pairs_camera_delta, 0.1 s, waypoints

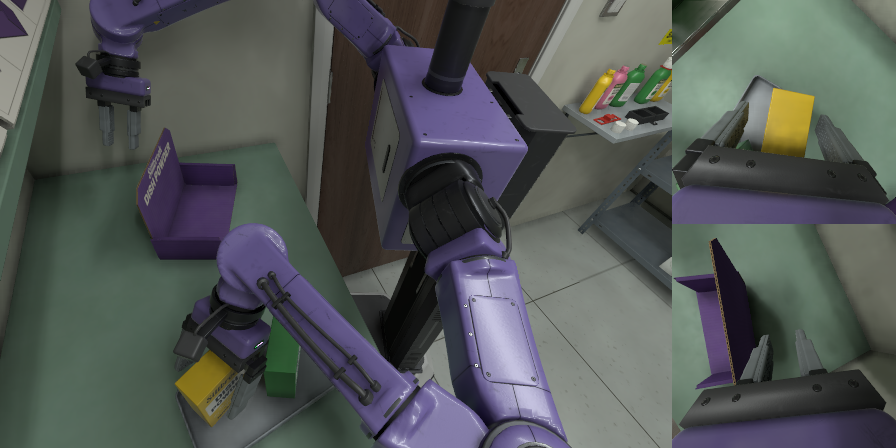R -424 -165 690, -20 91 37, -96 -11 -25, 34. L -175 221 490, -37 87 34, -82 -47 33, 94. Base. Camera 616, 10 -67 -74

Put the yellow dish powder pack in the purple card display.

R: position x=+0 y=+0 z=+0 rotation rx=-0.3 ry=+0.5 rz=-0.3 | L: position x=+0 y=+0 z=+0 rotation rx=+0.0 ry=+0.0 rz=+0.1 | base forward=+0 left=+0 turn_left=+0.0
